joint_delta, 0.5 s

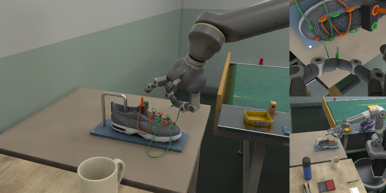R joints -8 5 5 105 -41 60 21, 615 36 110, 41 -24 -88, 88 -14 45, 0, tips 0 -13 158, 30 96 175, 0 8 160, -30 94 176. Torso joints 540. Camera 279 761 452, 49 -79 -37, -85 -53 1

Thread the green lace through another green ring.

R451491530544329445521500t500517488i500498501m500474480r500500500
